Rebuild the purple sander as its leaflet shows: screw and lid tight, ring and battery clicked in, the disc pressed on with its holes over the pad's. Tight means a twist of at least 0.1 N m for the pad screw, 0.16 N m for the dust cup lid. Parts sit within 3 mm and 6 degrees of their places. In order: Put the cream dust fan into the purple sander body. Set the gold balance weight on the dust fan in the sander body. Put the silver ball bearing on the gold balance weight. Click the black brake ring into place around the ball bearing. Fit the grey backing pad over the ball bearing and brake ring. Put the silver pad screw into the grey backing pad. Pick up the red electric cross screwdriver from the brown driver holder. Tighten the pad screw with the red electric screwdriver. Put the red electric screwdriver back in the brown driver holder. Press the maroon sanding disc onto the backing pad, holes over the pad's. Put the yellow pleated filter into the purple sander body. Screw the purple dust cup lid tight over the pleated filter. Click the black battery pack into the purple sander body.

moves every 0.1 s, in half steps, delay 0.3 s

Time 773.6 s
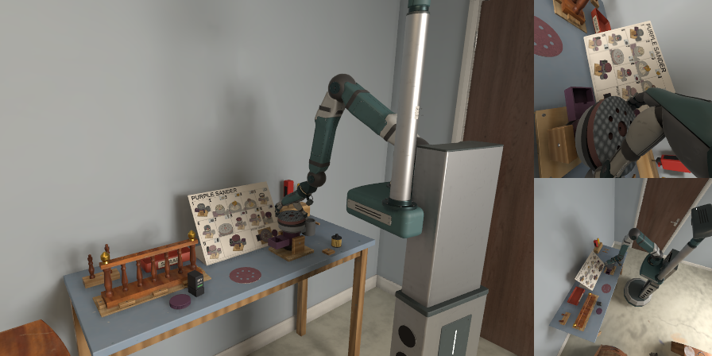C514 R533627607510594534406498534096t515480618i521612620m504612623e573492567

R501498501t499503501i500493503m500497500
Rt500501500i500498501m500499500
Rt500499499i500501499m500501499
Rt501497498i500503498m500503498
Rt500495498i500505497m500505497
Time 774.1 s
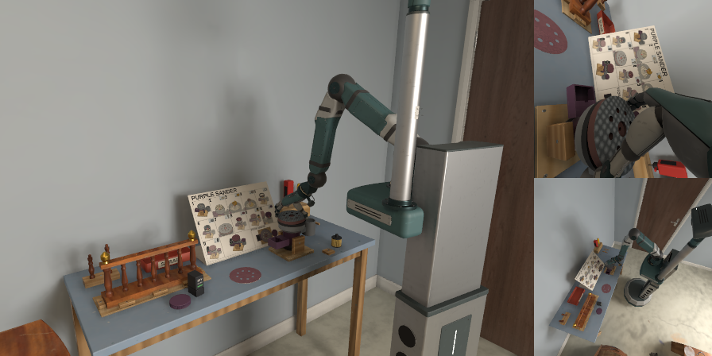C514 R533627607510593536405498531096t515480618i521613621m504612623e573492567

Rt498493496i500507495m500509494
Rt499497498i500505496m500506495
Ri500502498
R500500500499502501500
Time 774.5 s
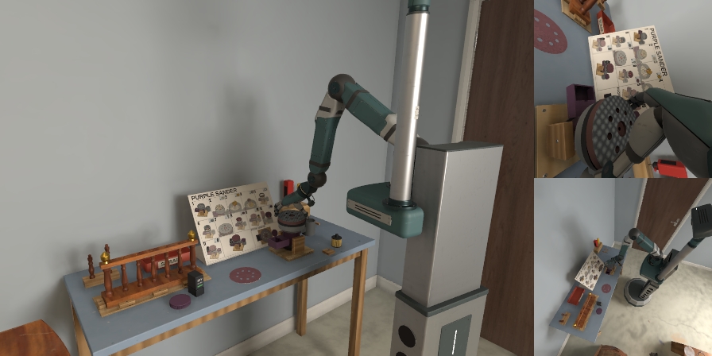C514 R533627607510593536405498531096t516475616i521617618m504616620e573492567

R500498503485518508500
R500496506474536513500
R501496507467544517500
R501498507468546518500
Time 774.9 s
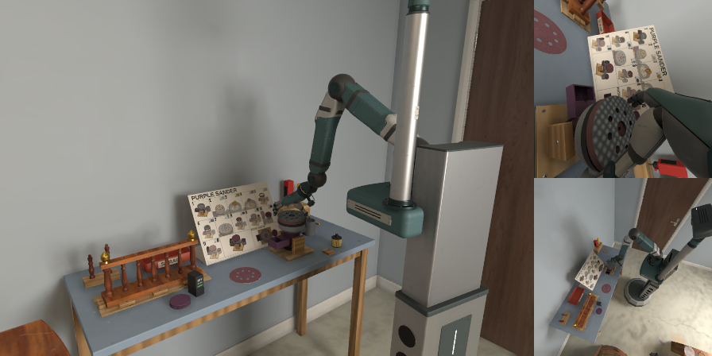C514 R533627607510593535405498533096t515473614i521620615m504621616e573492567

R501498504471548521500
R503500503475548523500
R504500504477548526500
R505500506479548527500
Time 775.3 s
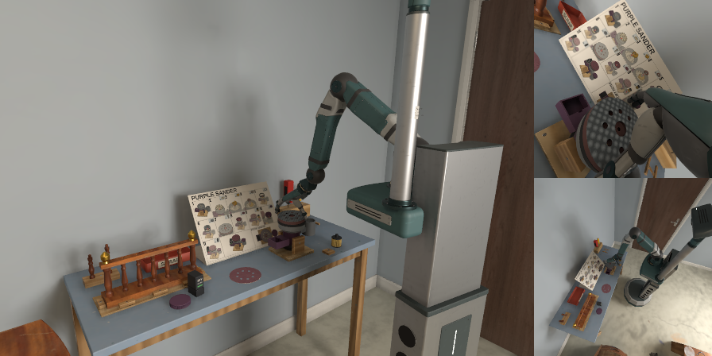C514 R533627607505599510421498561096t515474614i521620615m504621616e575491568

R506500503480546529500
R507500502483546532500
R507500502486546535500
R507502502488542535500
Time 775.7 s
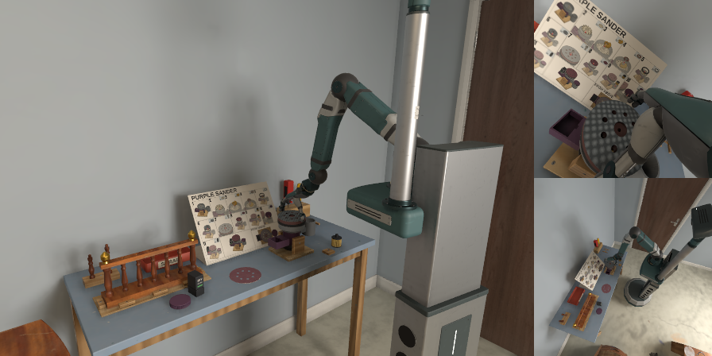C514 R533626608487599494447498585096t515474614i521620615m504621616e576491569

R504502502492526524500
hold
hold
hold
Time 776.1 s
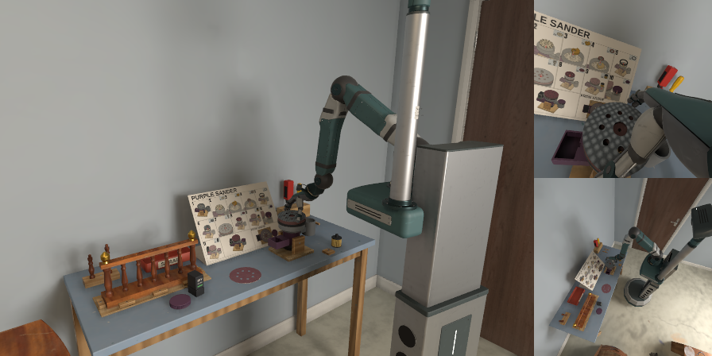C514 R533626608461592492475498597096t515473614i521620615m504621616e576493571

R502502496510496505500
R503504492518496511500t500503502i500496503m500495503
R503504492514496509500t500505503
Ri500495503m500496503
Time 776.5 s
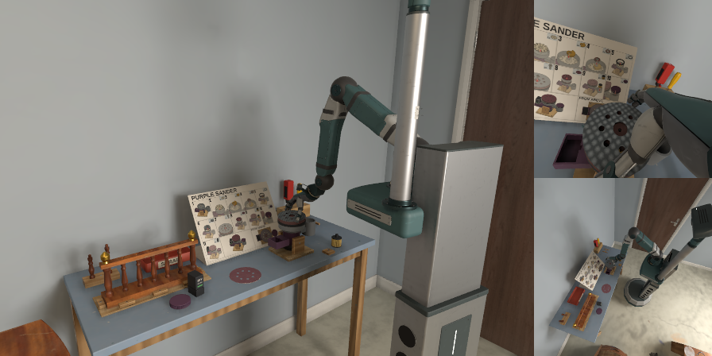C514 R533626608459591493477498597096t515473614i521620615m504621616e576494572

Ri500495503m500496503
R500500500500500500500i500496503m500496503
Ri500501499m500496503
Rt500497498m500495503
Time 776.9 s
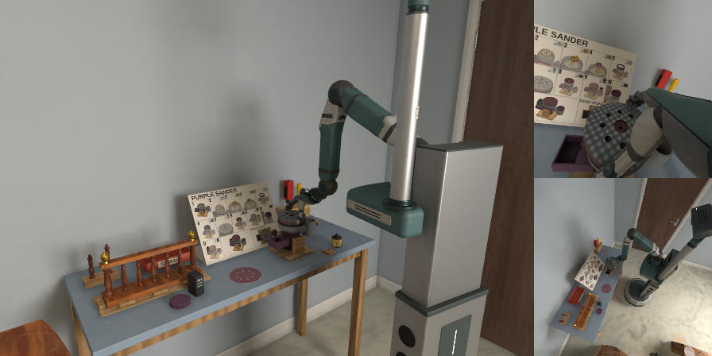C514 R533627607455589499475489596096t515478617i521616618m504616619e574497573

Rt500501501i500497502m500499500
Rt500506503i500494504
Rt500511505i500491504m500499499
Rt500509503i500493502
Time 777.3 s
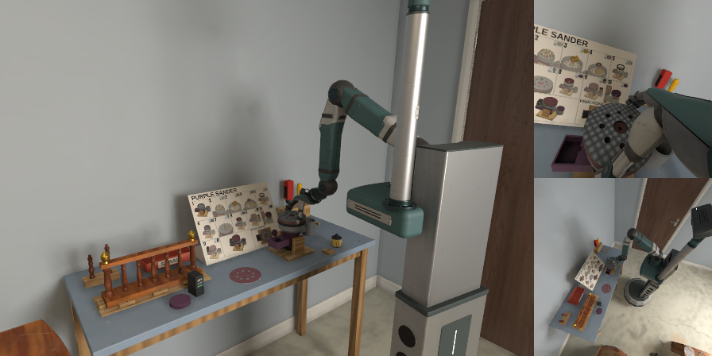C514 R533627607455589499475489596096t515476616i521615618m504612623e574497573

Rt500510503i499493502m500496501
Ri499493503
Rt500508503i499492503
hold
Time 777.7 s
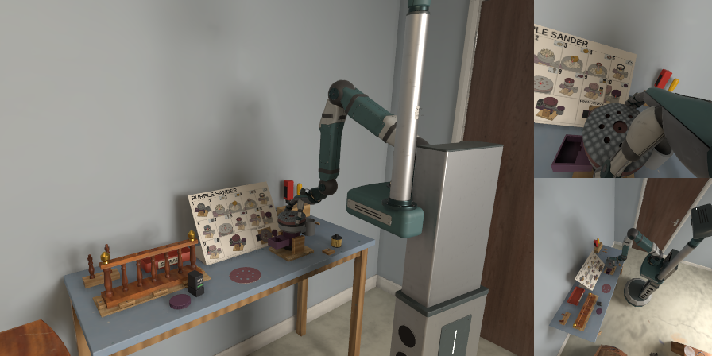C514 R533627607455589499475489596096t515480618i522613620m504613621e574497573

hold
R500498503499496493500
R498496504499490484500
R497494506500484479500
R497496506501480475500
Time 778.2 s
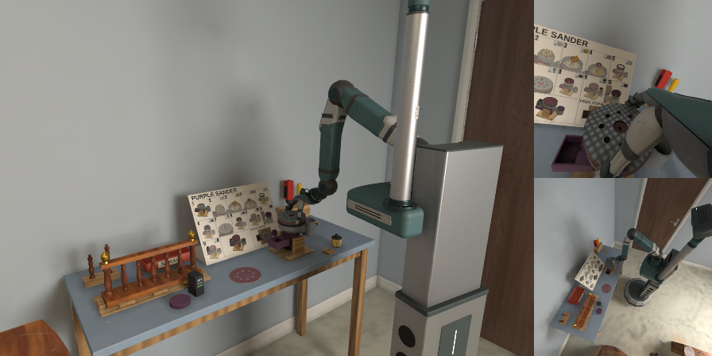C514 R534627607456590499475489596096t516480619i521613620m504613622e574497573

R498496504504478475500
R499500501507476478500t498507502
R497502500509474481500
R497502500511474482500
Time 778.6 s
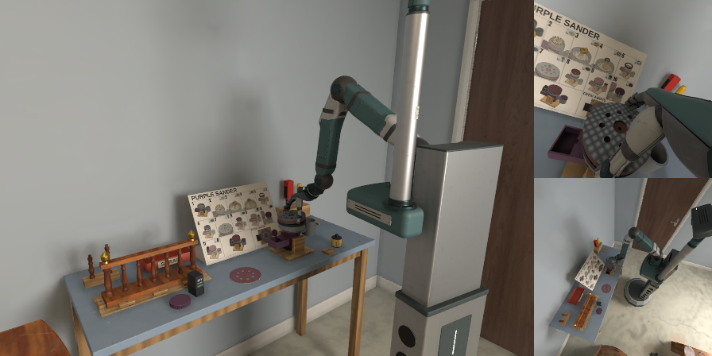C514 R533626608471596495462493592096t516480619i521613620m504612622e576493571

R497502500511474482500
R499502499511474482500
R499502499512474484500
R497502497513472485500
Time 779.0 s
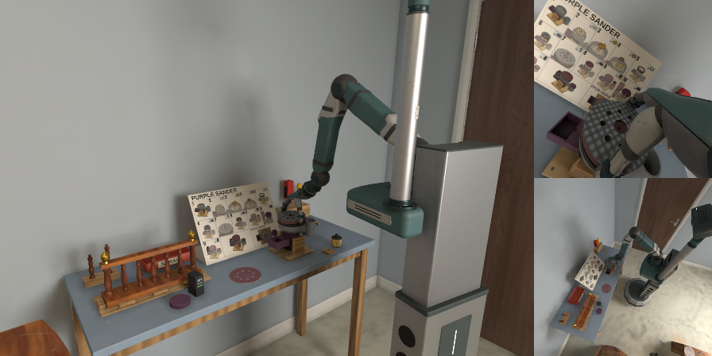C514 R534627608486599498445494583096t515481619i521613620m504612622e576492570

R497502497515472484500
R499502499516472485500
R499502499515474487500
R500502497513476488500
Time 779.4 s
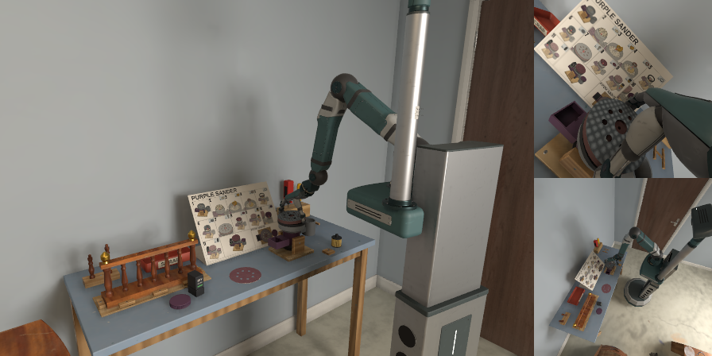C514 R533627608497600506429494571096t515481619i521613620m504613622e575492569

R499502499509484492500
hold
hold
Rt500506502i500490504
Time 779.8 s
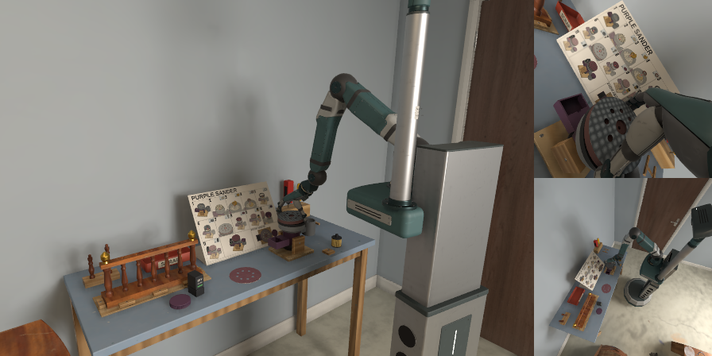C514 R533627608505599517418494556096t515481619i521613620m504613622e574492568

R501500501501498499500
R501502499506492497500
R501504499510486493500
R501504499512482492500
R503504497512482492500
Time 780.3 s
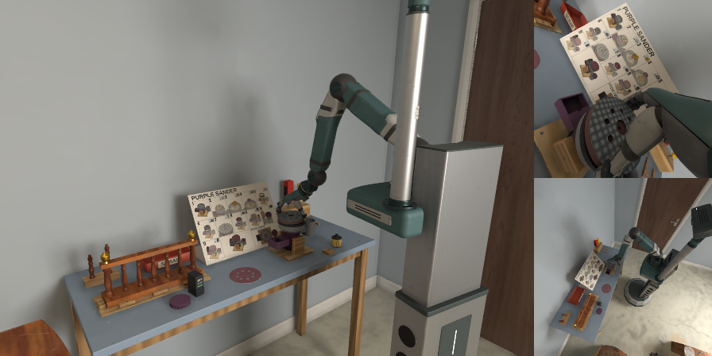C514 R533627608505598518416494555096t515481619i521613620m504613622e574492568

R503504497513484494500
R503506497512486495500
R503506497510488493500
R501504499509488495500
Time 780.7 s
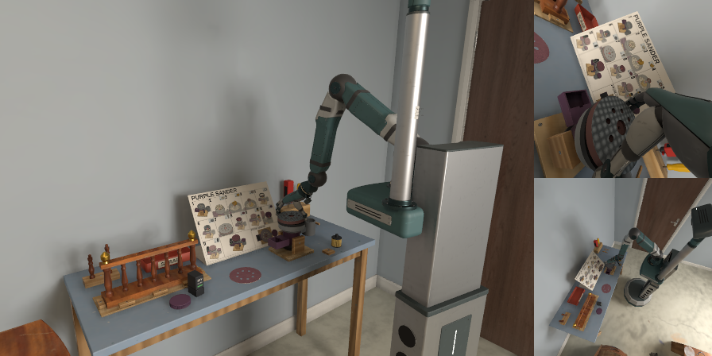C514 R533627608507596526411494545096t514481619i521613620m504613622e574492568

hold
R501504499
hold
hold
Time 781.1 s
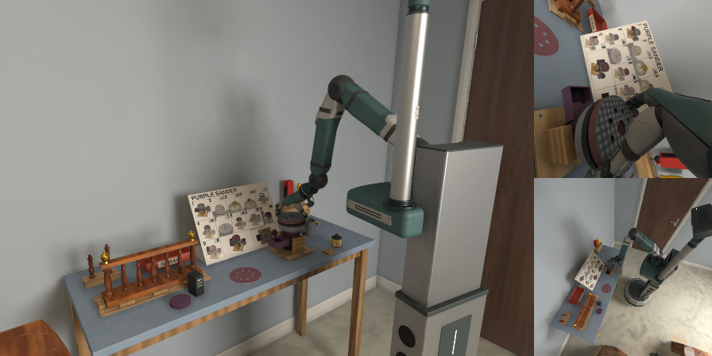C514 R533628608507594535407494536096t515481619i520613620m504612622e573493568

R501502499503494497500
R501502499507492496500t500504501i501493503
R501502499504494496500t500501500i500498501m500499500
Rt500499499i500501499m500501499
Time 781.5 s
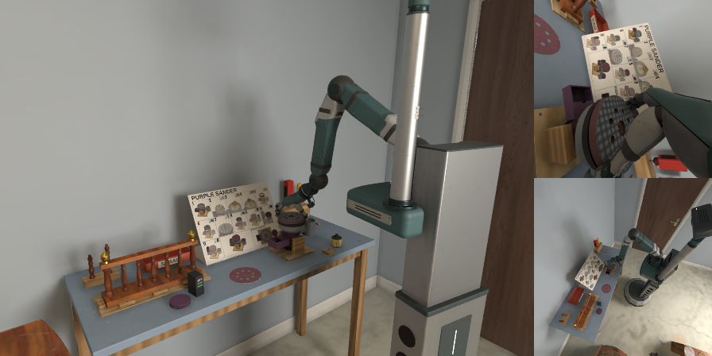C514 R533628608507593536406494535096t514481619i520613620m504612622e572493568

Rt500496498i500503498m500503498
Rt499495498i500504497m500505497
Rt499493496i501507494m501508495
Rt499496497i501505496
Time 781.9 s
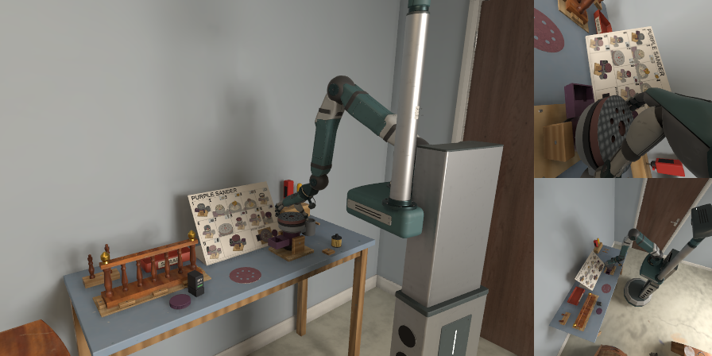C514 R534628607507592539405494531096t515480618i520615619m503613621e572494568

Ri501502498
R500498500t501500499
R500484500t502500500
R500466500
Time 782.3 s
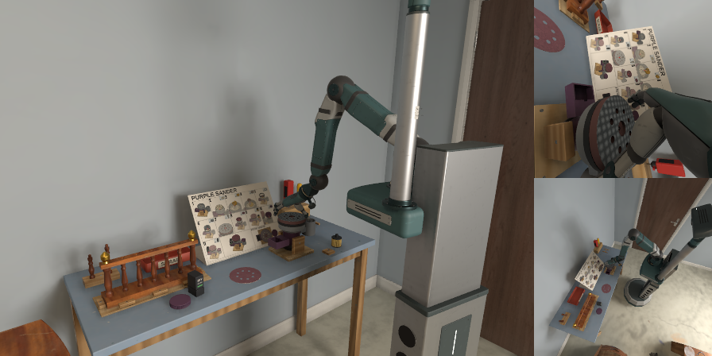C514 R534628607508592539405495531096t514473615i521621614m504621616e572494568

R500440500
R501426499
R503446500
R501478501
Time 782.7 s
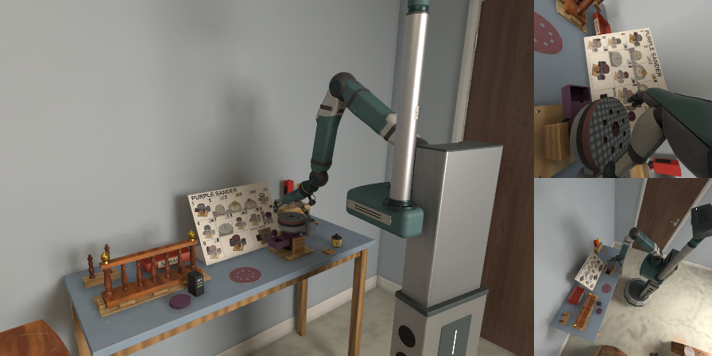C514 R533623607508592539405495531096t515473614i521620615m504621616e574491566

hold
hold
hold
R501500499t500501501i499498502m500492502
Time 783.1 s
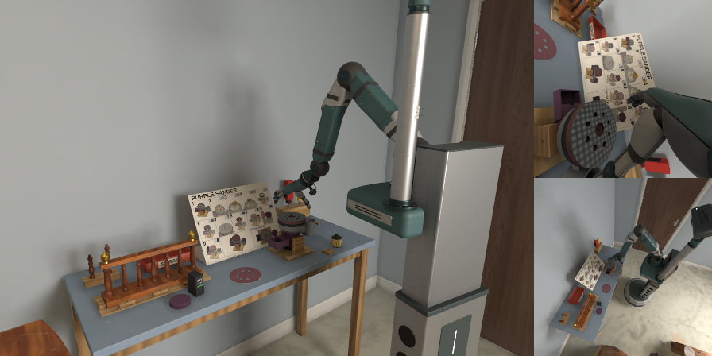C514 R534614607508592539405495531096t515473614i521620615m504621616e579483561

Rt500505504i497493505m499463502
Rt501510507i496489508m501435482
Rt501512507i495488507m502438462
Rt500510504i497491504m501464460
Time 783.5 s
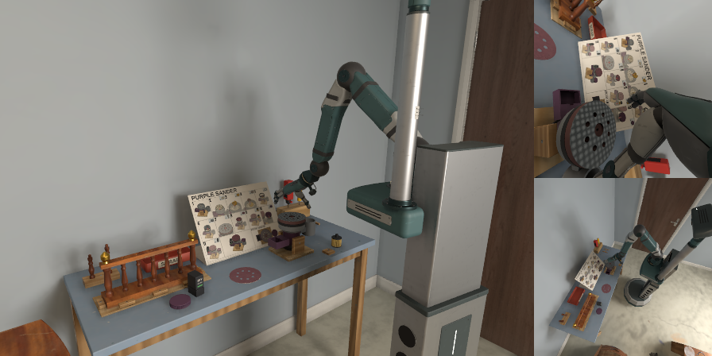C514 R534614607508592539405495531096t515474615i520619616m504615617e579483561

Rt499506502m501488477
hold
Rm500499497
hold
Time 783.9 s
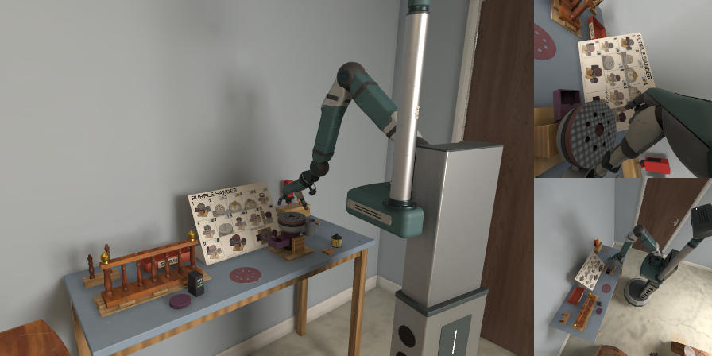C514 R534614607508592539405495531074t516487623i515606623m506545580e579483561

hold
hold
R521478500499506501500t500512502i500488502
R545458499494514503500t500516500i500481497
R578452500490526507500t500515497i500484495
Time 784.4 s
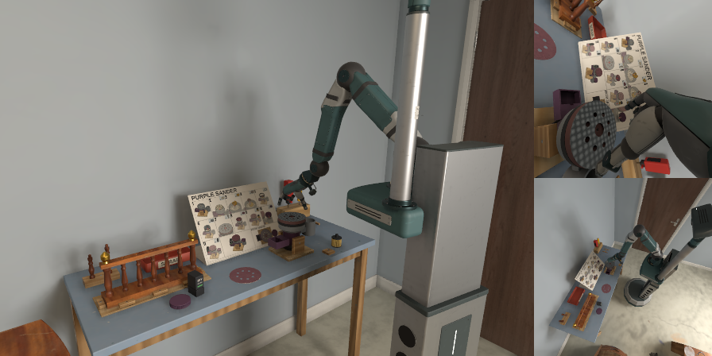C514 R534614607508592539405495531072t515488623i515605623m506544575e579483561

R602462497485536508500t500511491i501485483
R615490499482544510500t501512484i501489486
R615522501481548512500t501511486i501490491
R600558504481548512500t501512491i501491498
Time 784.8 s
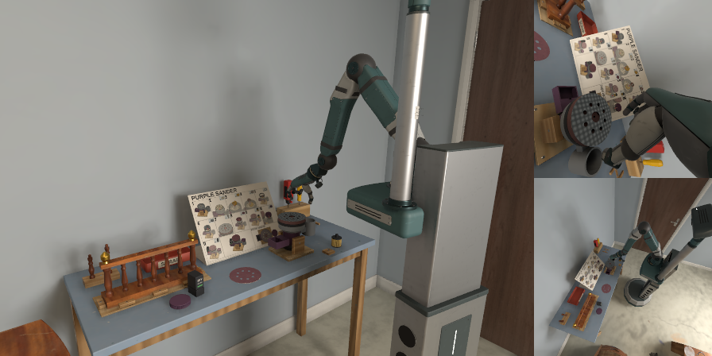C514 R545607607509594533410494544044t515505622i515585620m506544575e586476558

R585584504482546513500t500510497i501490500
R565604503482542513500t501511499i501495500
R548614502482538513500t500504500i500499499
R532618503485534513500t500498499i500498498m500500499
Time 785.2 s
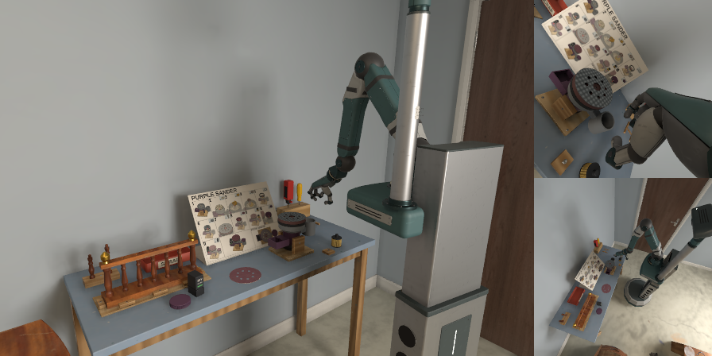C514 R566613606509598516430494572022t517520607i517571608m506544575e594475562

R522616504488528511500t500499500i500498500m501500500
R515604502491520508500t500502500
R508586500494514505500i500499501
R503550500498508504500t500501500i500499500
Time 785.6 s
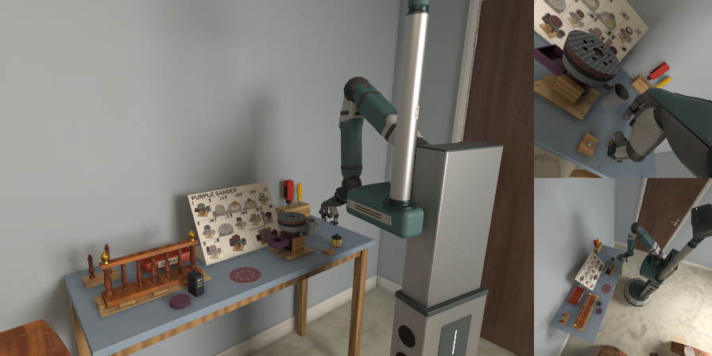C514 R574637606501600503452498588015t517524606i517567607m506544574e590494581

R503518500t500502499i500496499m499500498
Rt500500499i500499500m499500500
Rt500503499i500497499m500500499
R499504501t501501500i500502500m500500501
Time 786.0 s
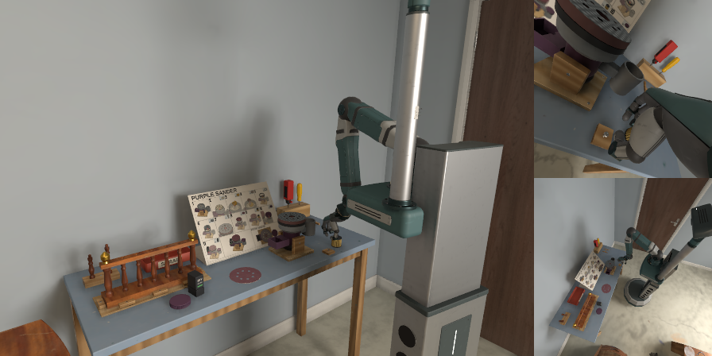C514 R576652606497600499460500592012t517527606i517565608m507544574e587512591

R499524501t501501501
R500546500
R501552499
R500546500
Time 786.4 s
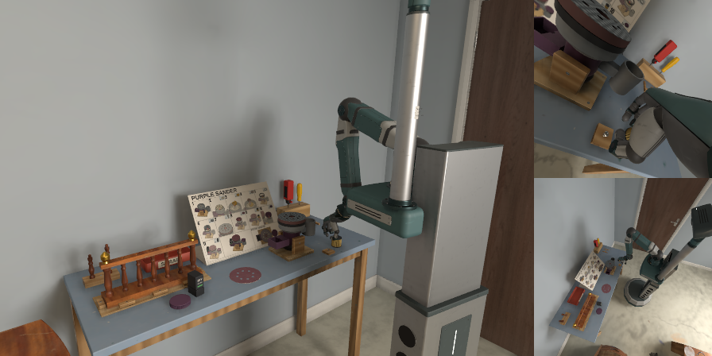C514 R576653606497600499460499592009t517529606i518564607m506543574e587512591

R500538500500500500500
R500530500
R500516500
R500506500
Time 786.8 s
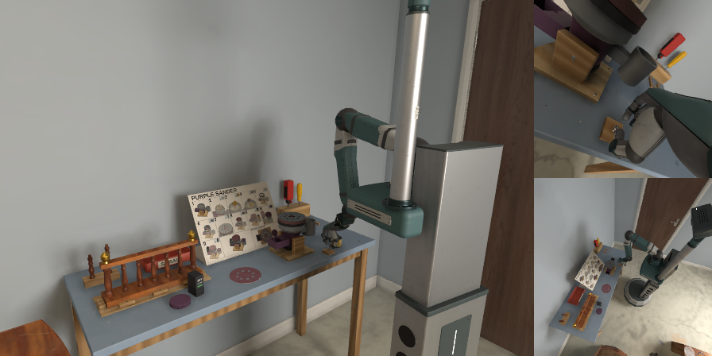C514 R576663606497600499460500592010t518529606i518565607m506544574e586522594

hold
Rt500505500i500495500
hold
hold
Ri501495500
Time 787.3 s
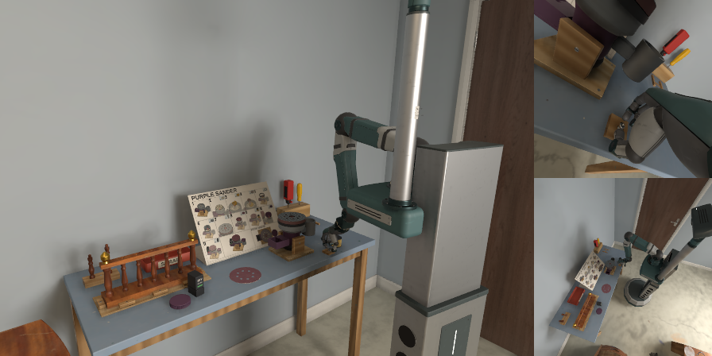C514 R576666606497600499460500592010t518529607i518565607m506544574e586527595

hold
Rt500501500i501495500
Rt500499500i500499500
Rt500499499m500500499
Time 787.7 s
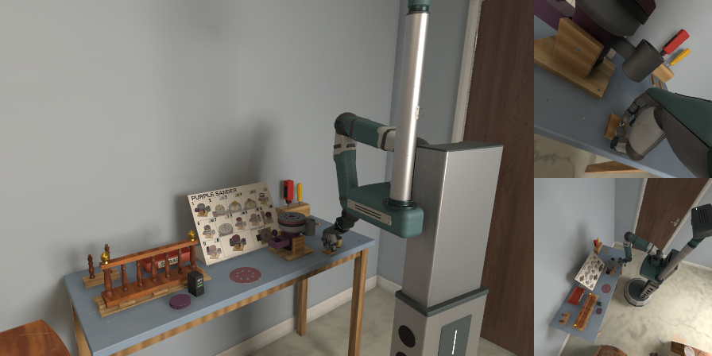C514 R576666606497600499460500592002t518534607i518560608m506543574e586527595

Rt500500499i500500499m500500498
Rt500501499i500498499m500500497
hold
Rt500501500m500500498
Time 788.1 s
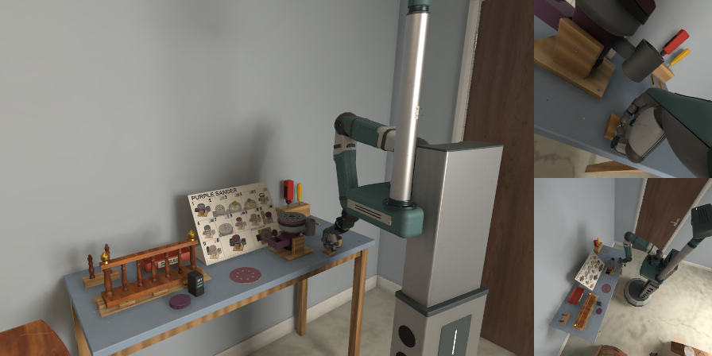C514 R576666606497600499460500592002t518533607i519557608m506544574e586527595

hold
Rt500501500
hold
hold
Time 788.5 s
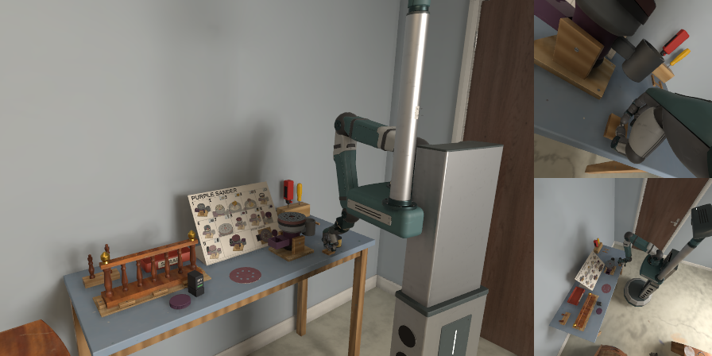C514 R576666606497600499460500592001t518534606i519557607m506544571e586527595

R500494500
R500488500
R500486500t500502499
R500482500i500499500
R500462500
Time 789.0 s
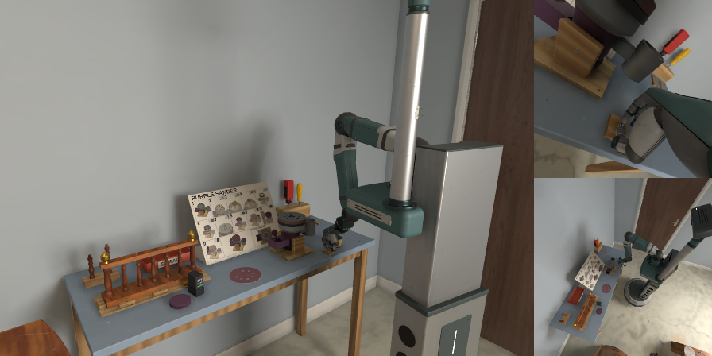C514 R576666606497600499460500592001t518534606i519556607m506544570e586526595

R497438500t500504501i501496501m500500504
R489414499500496500500t500504501
R477398502500494500500i500496500
R464394502500492500500t500504500
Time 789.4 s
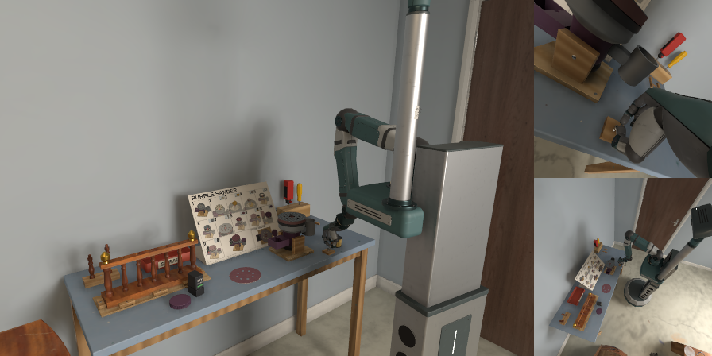C514 R576661606497600499460500592000t518536606i519555607m506544570e586521594

R456402502500490500500t500504500
R469440501500492500500t500501499i500498499
Rt500501499m500500498
Rm500500497
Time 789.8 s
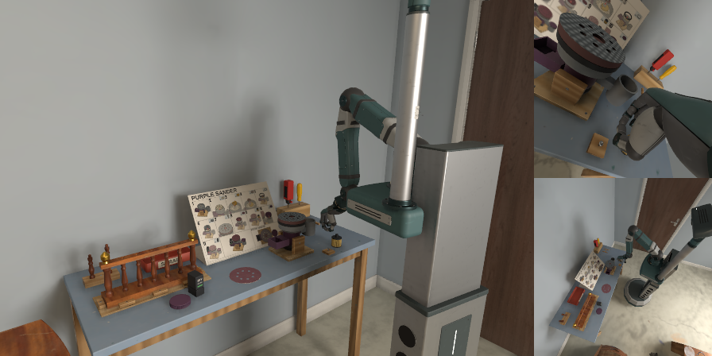C514 R571641606497600499457499590000t518539607i519552608m506543574e587500585

R501500501
R501500499
R511510498500502500500t500499499i500501499
R524528500500506500500t500494501i499508500m500500502
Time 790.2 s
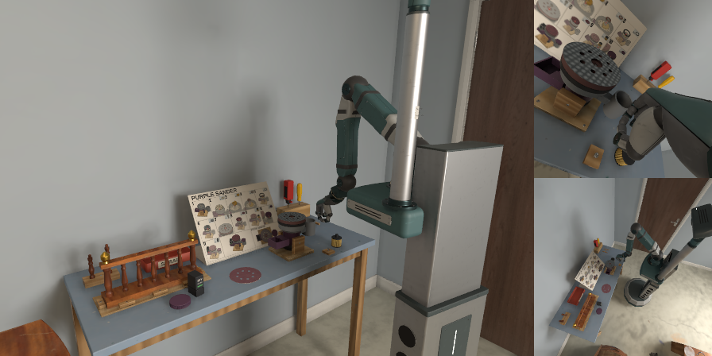C514 R568633607497600499454499589000t517540607i519552608m506543572e588493579

R534556499500508500500t500490501i498513500
R536580498500510500500t500490501m500500502
R528580499499508499500m500500502
R517564501t500498499
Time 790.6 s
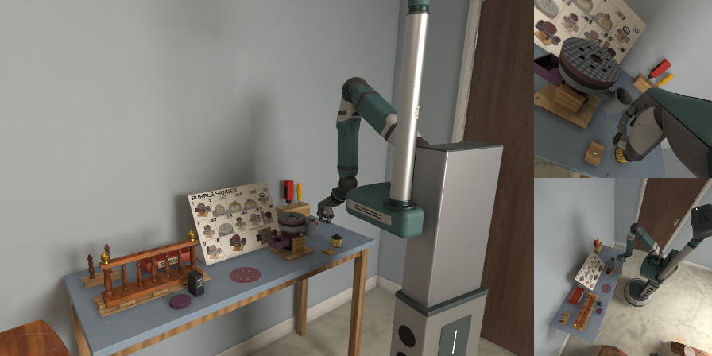C514 R570636606498600499455499589000t517538607i519554608m506543572e588495582

R508536500500502500500
R504514499
hold
hold
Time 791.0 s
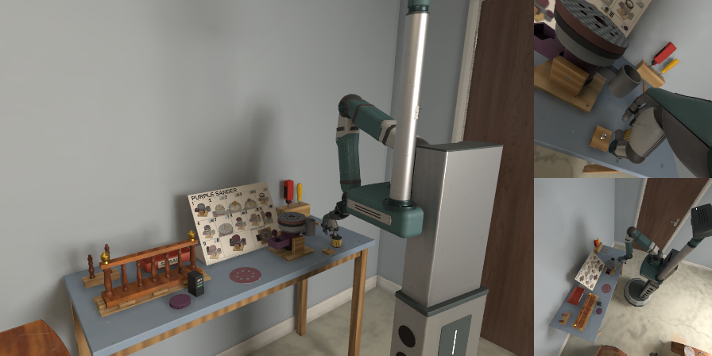C514 R575651606498600499460500592010t517529607i517565608m506543574e588511591

R500524500
R500546500
R500552500
R500544500
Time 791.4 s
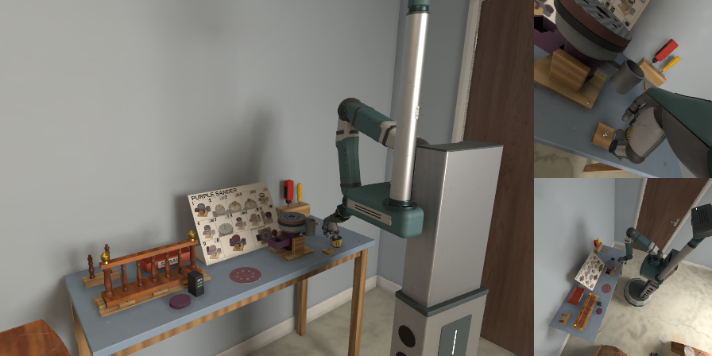C514 R576653606498600499460500592010t517529606i517565608m506543575e588513592

R501536499
R500530500
R500518500
hold
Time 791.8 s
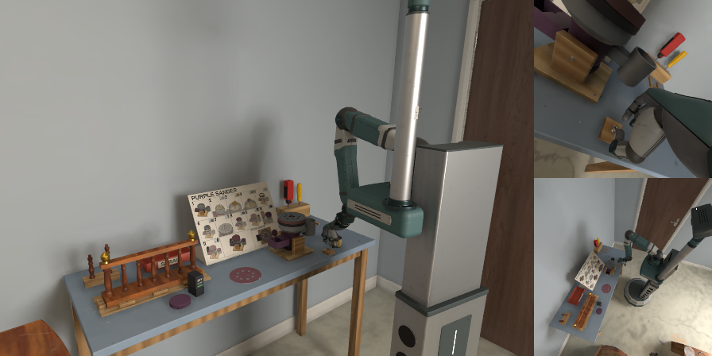C514 R576662606498600499460500592010t517529606i517565608m506543575e586522594

hold
Rt500505500i501495500
hold
Ri501494500
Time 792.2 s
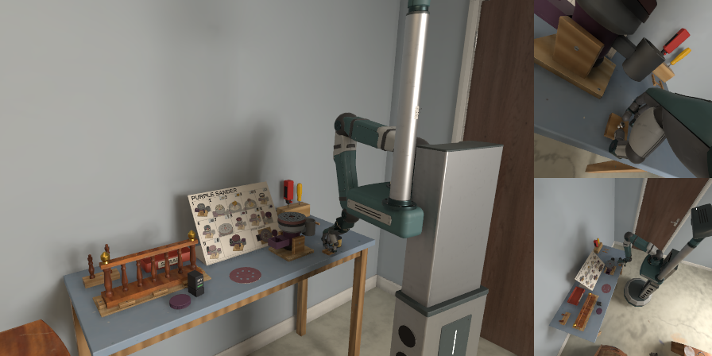C514 R576666606498600499460500592010t517529606i517565608m506543575e586527595

Rt500502500i500494500
Ri500495500
hold
Rt500499499i500499499m500500499
